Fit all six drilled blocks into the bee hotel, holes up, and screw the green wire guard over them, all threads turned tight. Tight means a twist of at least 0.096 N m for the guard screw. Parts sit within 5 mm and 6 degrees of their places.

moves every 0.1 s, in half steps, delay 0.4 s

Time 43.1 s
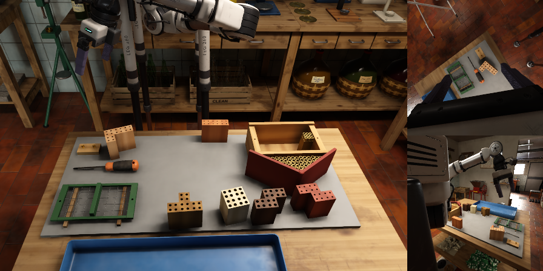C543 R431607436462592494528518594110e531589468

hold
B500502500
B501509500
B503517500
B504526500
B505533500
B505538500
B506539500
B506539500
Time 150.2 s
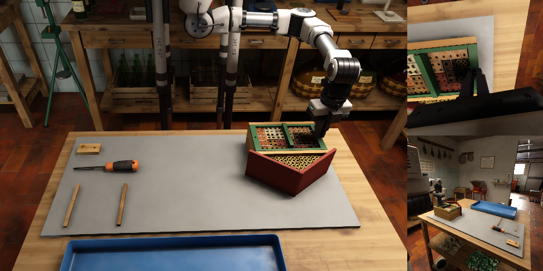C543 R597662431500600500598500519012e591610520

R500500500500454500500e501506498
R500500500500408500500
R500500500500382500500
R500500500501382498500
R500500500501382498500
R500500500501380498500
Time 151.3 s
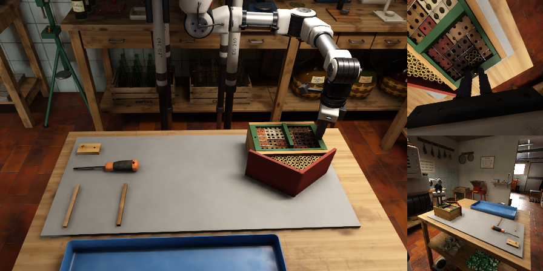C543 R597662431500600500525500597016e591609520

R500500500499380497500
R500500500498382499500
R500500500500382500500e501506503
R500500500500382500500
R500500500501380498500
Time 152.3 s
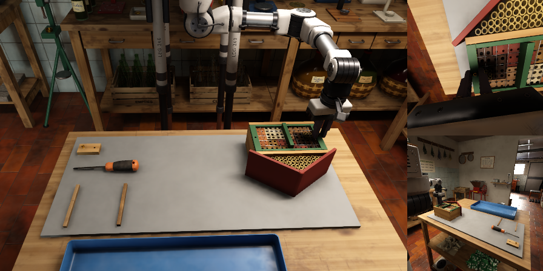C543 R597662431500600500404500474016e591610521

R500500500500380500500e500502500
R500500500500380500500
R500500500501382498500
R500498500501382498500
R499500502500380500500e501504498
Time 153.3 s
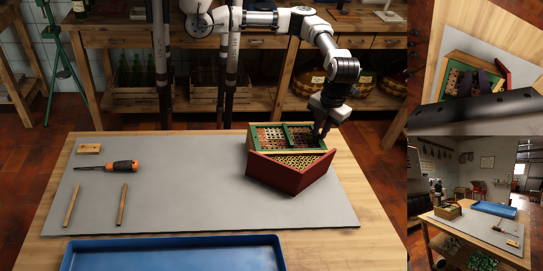C543 R597661431500600500571500429016e591609520

R500500500500500500484
hold
R500500500
hold
hold
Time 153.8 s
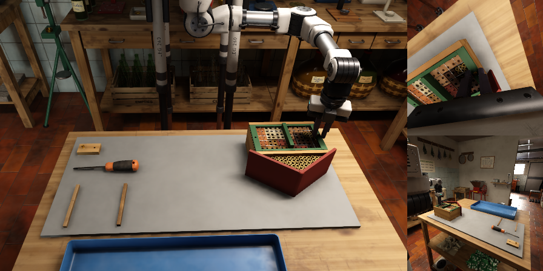C543 R597661431500600500597500475016e591608520

hold
R500500500500508500500
R500500500500546500500
R500500500499588502500
R500500500499614502500
R500500500499618502500
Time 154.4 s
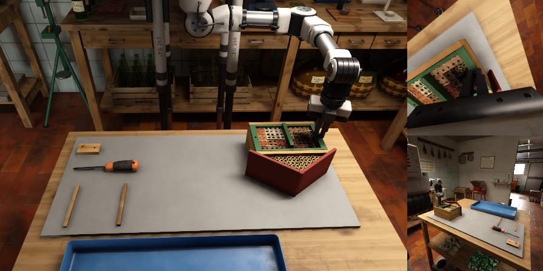C543 R597662431500600500597500475008e591608520

R500500500500620500500e500506500
R500500500500620500500
R500500500500620500500
R500500500499618502500
R500500500499618502500
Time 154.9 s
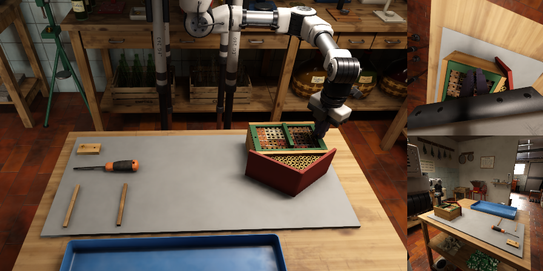C543 R597662431500600500548500412008e591608521

R500500500500620500500
R500500500500620500500
R500500500502620501500e501508496
R500500500502620501500
R500500500500620500500
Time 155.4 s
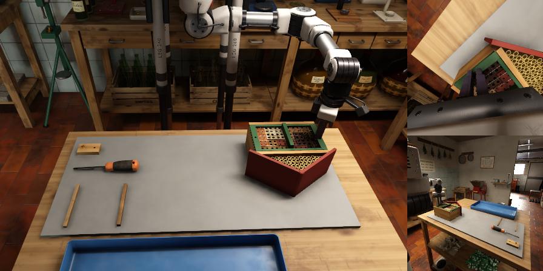C543 R597662431500600499448499414008e591609521

R500500500500618500500
R500500500500618500500
R500500500502620501500
R500500500502620501500
R500500500501620503500e501506498
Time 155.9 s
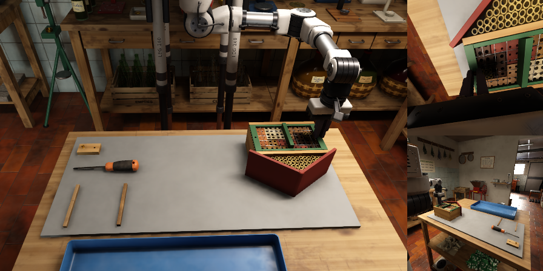C543 R597662431500600499400500502008e591610521

R500500500501620503500
R500500500502620501500
R500500500500620500500
R500500500499620502500
R500500500502620501500
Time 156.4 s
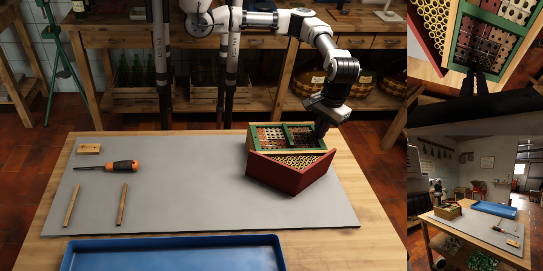C543 R597662431500600500451500587008e591610521

R500500500502618501500e501506496
R500502500502618501500
R500502500501620503500
R500502500502614501510
R500502500500574500508
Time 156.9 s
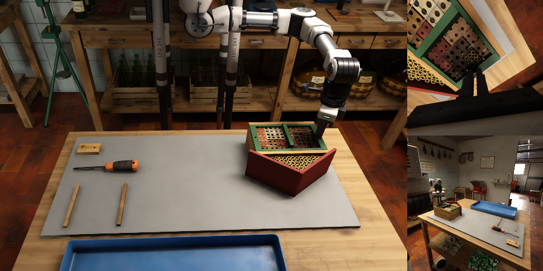C543 R597662431500600500551500586008e591610521

R500502500500530500500
hold
hold
hold
hold
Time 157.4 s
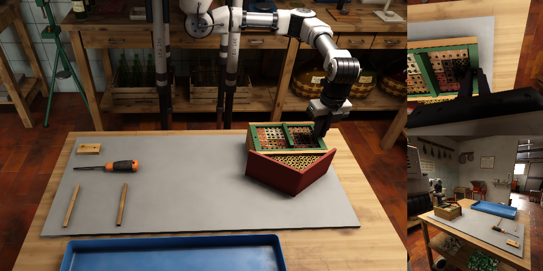C543 R597662431500600500598500519017e591610520

hold
R500502500500456500500
R500500500500410500500
R500502500501386498500
R500500500501384498500
R500500500500386500500e501506498
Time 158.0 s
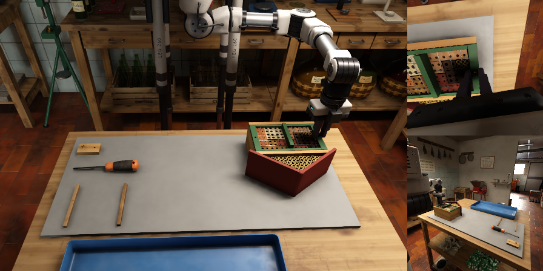C543 R597662431500600500598500520016e591610520

R500502500500386500500
R500500500500384500500
R502500501501384498500
R503500499500384500500
R500500500500386500500
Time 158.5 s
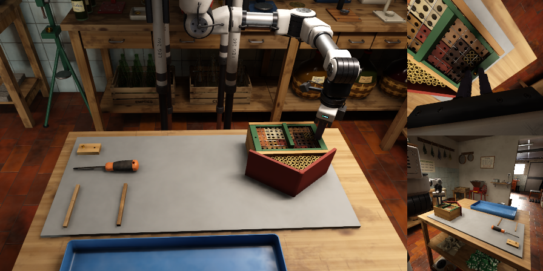C543 R597662431500600500538500592016e591610520

R500500500500386500500
R500500500501386498500e502504501
R500500500501384498500
R498500499500392500500
R500500500500430500500
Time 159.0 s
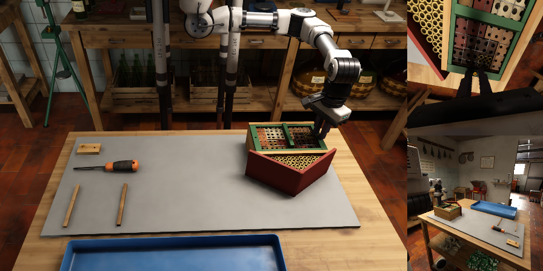C543 R597662431500600500442500582016e591610520

R500500500500472500500
hold
R500500500500500500484
hold
hold
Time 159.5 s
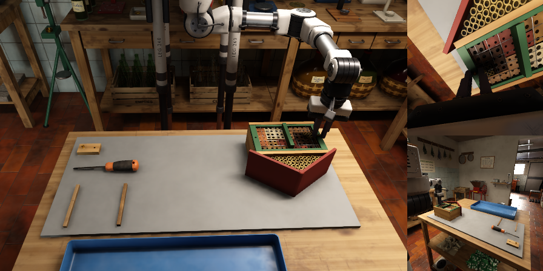C543 R597662431500600500401500514016e591610520

hold
hold
hold
R500500500500508500500
R500500500500544500500
R500500500500586500500
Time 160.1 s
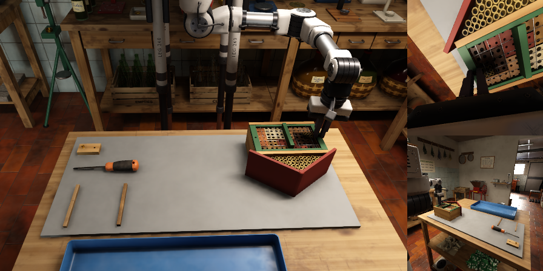C543 R597662431500600500401500514008e591610520

R500500500500610500500
R500500500499614502500
R500500500499614502500
R500500500501614503500e501506498
R500500500502616501500
R500500500502616501500
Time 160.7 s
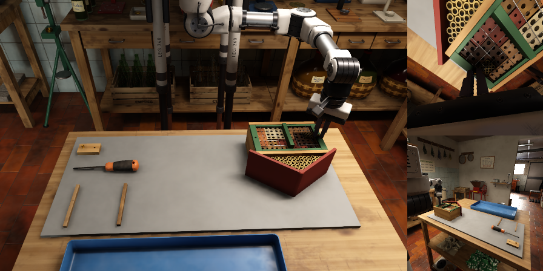C543 R597662431500600500419500559008e591609520

R500500500500616500500
R500500500502614501500
R500500500501614503500
R500500500502616501500e501506498
R500500500500616500500
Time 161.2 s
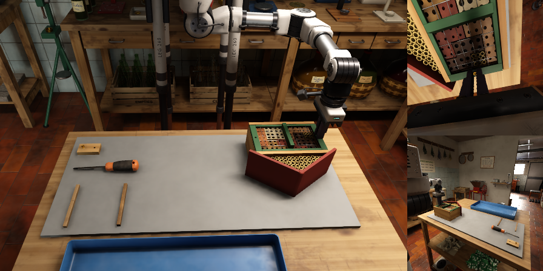C543 R597662431500600500506500600008e591610521

R500500500500608500510
R500500500500570500508
R500500500500530500500
hold
hold
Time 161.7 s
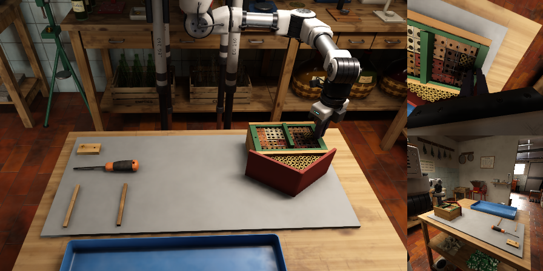C543 R597662431500600500587500548008e591610520

hold
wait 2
R500484500
R496466501500498500500
R475452500500490500500
R448454500502478501500
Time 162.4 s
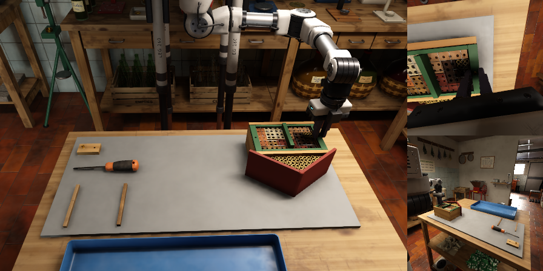C543 R597662431500600500598500519016e591610520

R416472501500466500500
R395494500500458500500
R388506502500456500500
R386508502500454500500
R384508503500454500500
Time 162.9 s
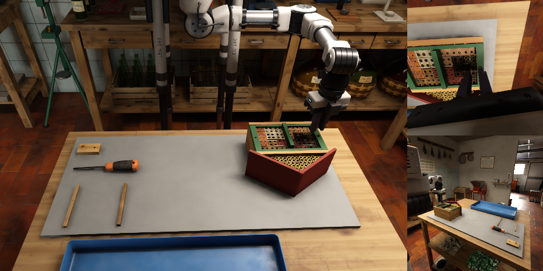C543 R592654431500600500597500526016e591606520

R384508503499454502500
R386508502499454502500e496500461
R386510502499452502503e492500451
R384508501502452501500e491496443
R386508502502454501500e487492435
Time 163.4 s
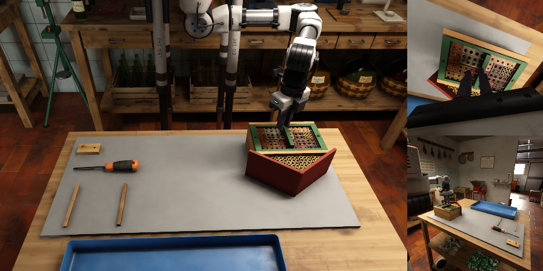C543 R564654431501600500580499560016e590604517

R386508502500454500500e482490429
R386510502499454502500e477492426
R386508502499454502500e471494419
R386508502500452500500
R386508502500452500500
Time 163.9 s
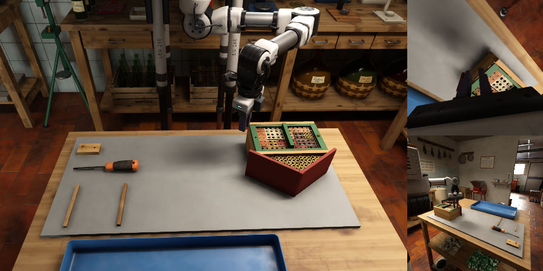C543 R535656432500600501550499587017e588603504

R386508502500454500500
R386508502499454502500
R386508502499454502500
R386508502500452500500
R386508502500452500500
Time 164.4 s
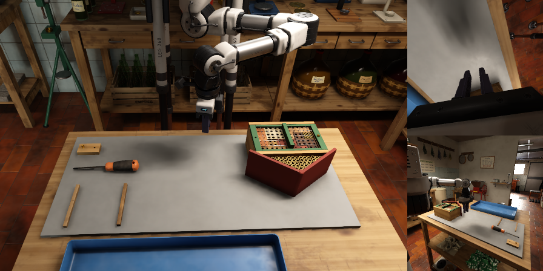C543 R506658432500600500511500599019e580600482

R386510502498454499500
R386510502498454499500
R384508501499454502500
R386508502499454502503
R389508500500454500500
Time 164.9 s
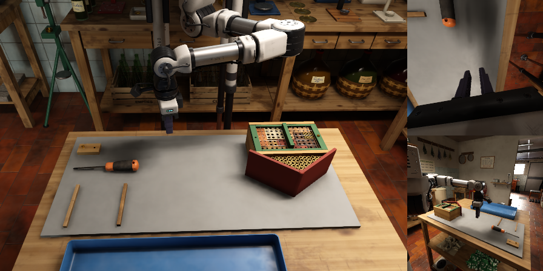C543 R476660432500600501471500596019e562597459

R386508502498454499500
R386510502497454501500
R386510502499454502500
R387508500500454500500
R389512500500454500500e392514483
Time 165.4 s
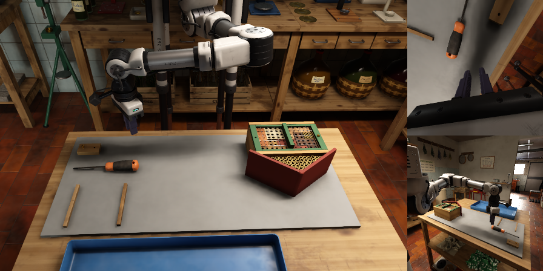C543 R448663433500600500436500576019e537596443

R403526503497460501500
R424540503497468501500
R456546501500482500500
R481540500500492500500
R496526499
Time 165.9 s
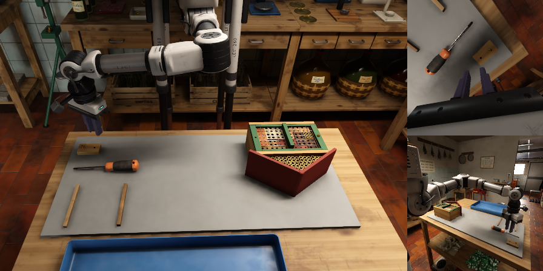C543 R418665433500600500411500545022e508597435

hold
hold
hold
R500508500
R500520500500500500497
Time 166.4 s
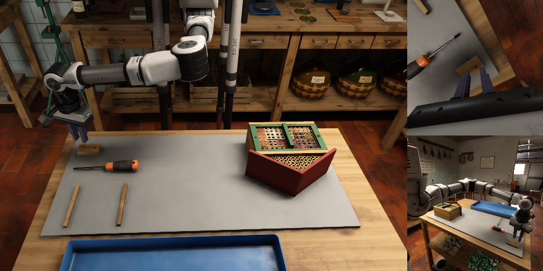C543 R407674433500600500405500530022e496602434

R499528502
R498530499
R498526499
R500520500
hold
R500504500
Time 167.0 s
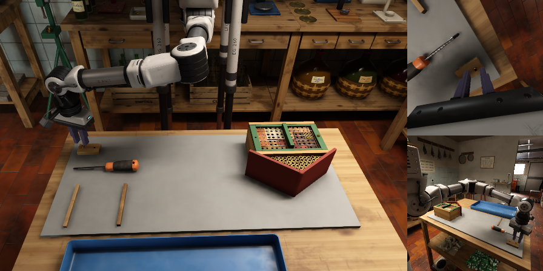C543 R407678433500600500405500530022e496604434

hold
R500500500500500500481
hold
hold
R500500500
hold
